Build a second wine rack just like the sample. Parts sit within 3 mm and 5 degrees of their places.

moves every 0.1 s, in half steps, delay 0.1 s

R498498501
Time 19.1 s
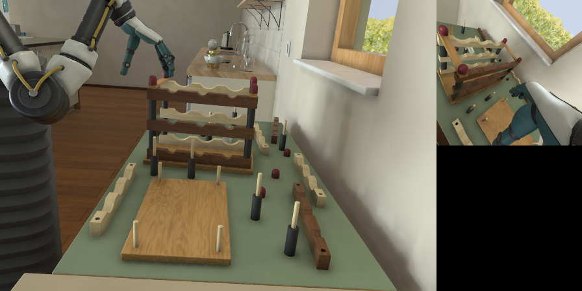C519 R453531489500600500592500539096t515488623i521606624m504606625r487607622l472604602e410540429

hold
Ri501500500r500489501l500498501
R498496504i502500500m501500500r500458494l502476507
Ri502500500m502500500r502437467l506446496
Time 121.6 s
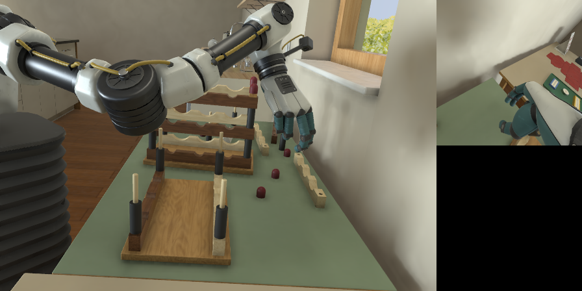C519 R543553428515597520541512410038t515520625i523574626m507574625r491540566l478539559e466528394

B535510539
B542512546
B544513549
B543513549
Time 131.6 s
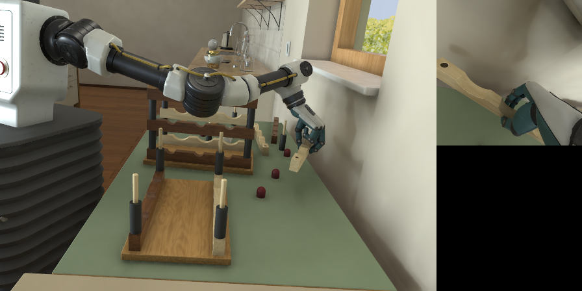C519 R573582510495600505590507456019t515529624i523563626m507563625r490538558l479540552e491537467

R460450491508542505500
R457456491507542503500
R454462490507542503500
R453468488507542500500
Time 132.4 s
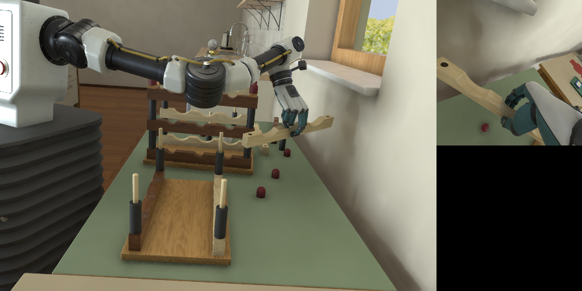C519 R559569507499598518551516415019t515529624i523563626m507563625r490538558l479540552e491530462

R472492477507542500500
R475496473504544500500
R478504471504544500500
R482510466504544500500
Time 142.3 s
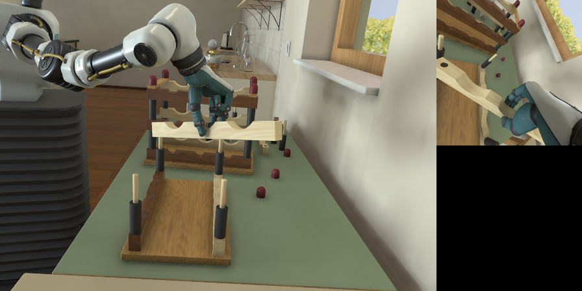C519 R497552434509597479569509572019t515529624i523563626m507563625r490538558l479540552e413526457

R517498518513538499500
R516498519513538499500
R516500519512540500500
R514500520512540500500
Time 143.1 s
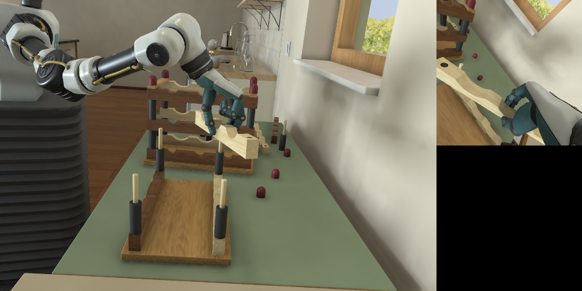C519 R504554441501600493596501527019t515529624i523563626m507563625r490538558l479540552e411531457

R506504518509534499500
R502502515507528500500
R500500512506522499500
R499498510504514500500
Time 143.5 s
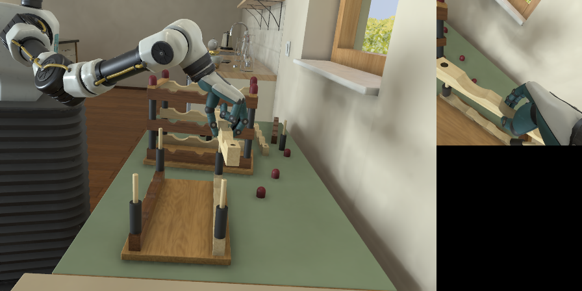C519 R506555444500600499600500506019t515529624i523563626m507563625r490538558l479540552e410534457

R497500507503508501500
hold
hold
hold
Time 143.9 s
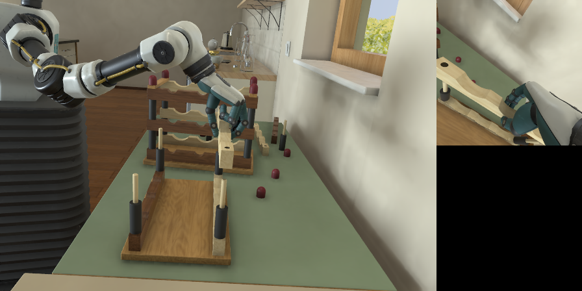C519 R506556445499600501600501500019t515529624i523563626m507563625r490538558l479540552e410535457

hold
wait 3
R498492501
R500492500
hold
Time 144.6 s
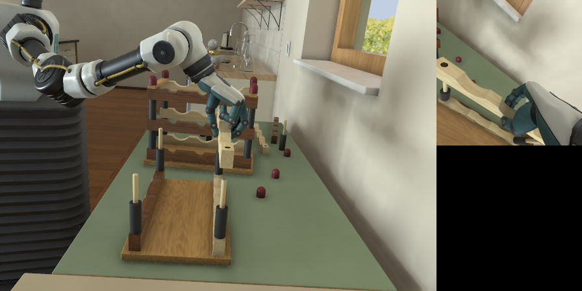C519 R506556445499600500600501501019t515529624i523563626m507563625r490538558l479540552e410535457

hold
hold
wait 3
R494506501499500498500
R492518502499502498500
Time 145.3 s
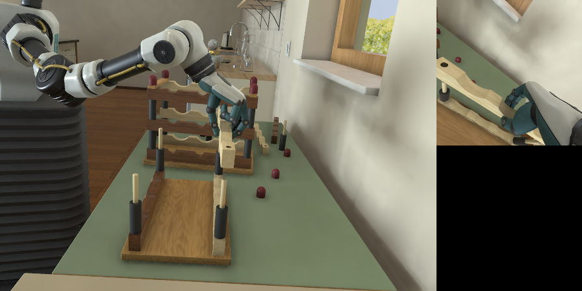C519 R507556445499600501600500501019t515529624i523563626m507563625r490538558l479540552e411534458

R492526502501502497500
R497526502
R497520502501500497500
R497512502
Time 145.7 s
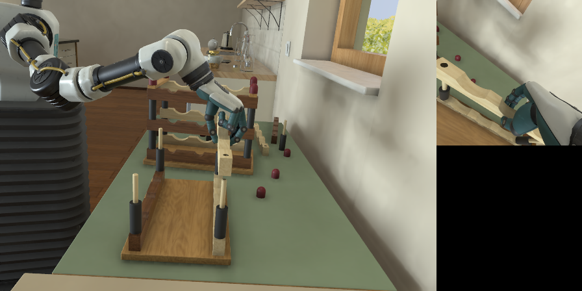C519 R506561445501600501600499500019t515529624i523563626m507563625r490538558l479540552e408537456

R497506502
R497508502
R497508502
R497508502
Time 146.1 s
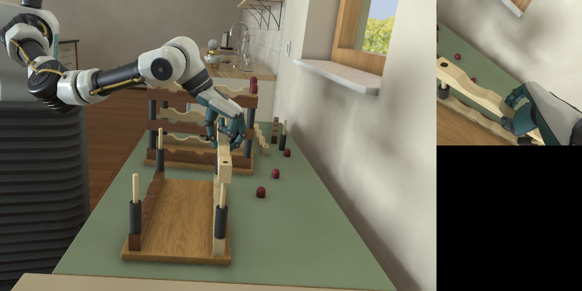C519 R506564445502600501600498500019t515529624i523563626m507563625r490538558l479540552e407538456

hold
hold
hold
R497504502
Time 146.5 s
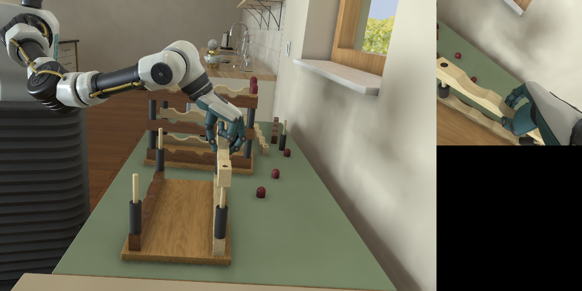C519 R506566445501600501600499500019t515529624i523563626m507563625r490538558l479540552e407538456

R497514502
R497530502
R497538502499500498500
R497542502
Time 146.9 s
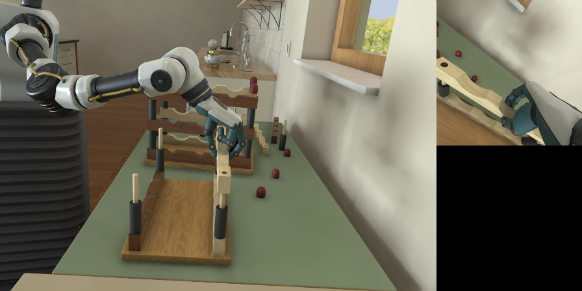C519 R506570445502600501600498500019t515529624i523563626m507563625r490538558l479540552e406539456

R497536502
R497526502
R497514502
R497506502
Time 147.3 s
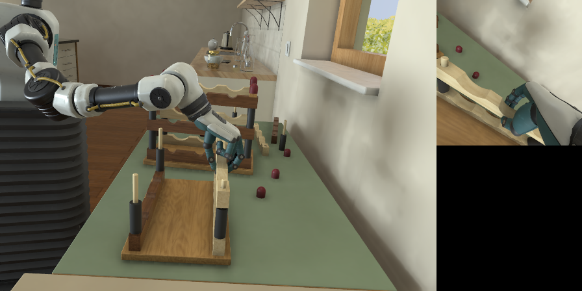C519 R506577445502600500600498500019t515529624i523563626m507563625r490538558l479540552e405542456

R497500502
hold
hold
Rt502514497i499492498m500494498
R498496501t500505499i500497499m500498499
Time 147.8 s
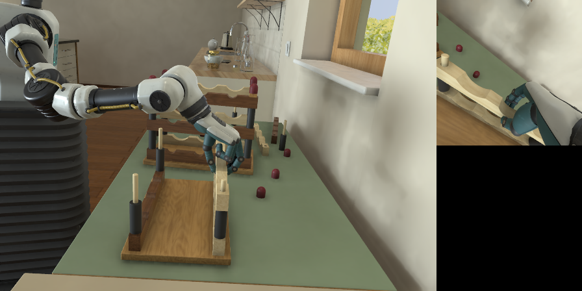C519 R506578445502600500600498500019t515529624i523563626m507563625r490538558l479540552e404543456

Rt500499500i500501500m500501500
Rt500497500i500503500m500503500
Rt500495500i499505500m500505500
Rt500490499i500511499m500510499r500501503l500500502
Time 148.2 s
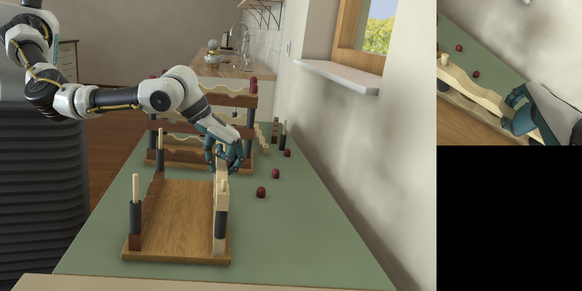C519 R506578445502600500600498500024t515526625i524565626m507565626r490538558l479540552e405543456

Rt500494500i500508500m500508500r500500503l500501504
R497496502t500497500r500502506l500500504
Rm499501500r500501504l500500503
Rr500501503
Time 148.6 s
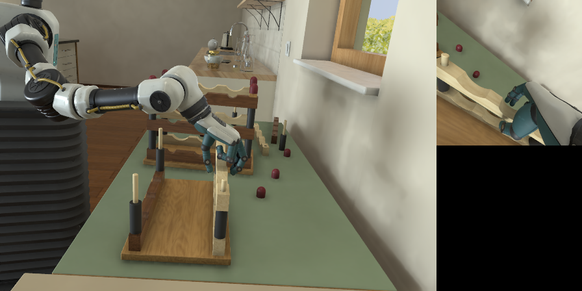C519 R506579445502600500600498500040t515519624i524574626m507574625r490539563l478540556e404543456

Rt500501500l500500502
R497490502r500501501
R497484502
R497472502r500500501l501499501
R497460502
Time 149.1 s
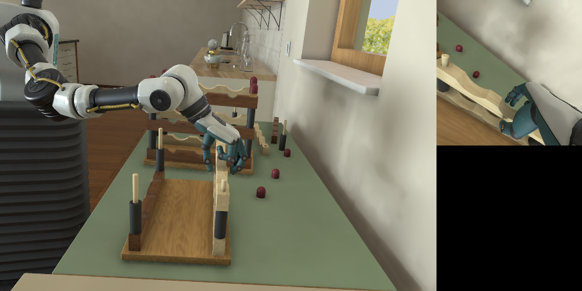C519 R506578445502600500600498500039t515520624i524574626m506574625r490540565l478540559e404543456

R500436504500502500500
R504416511
R508402518499502498500
R511398526500502496500
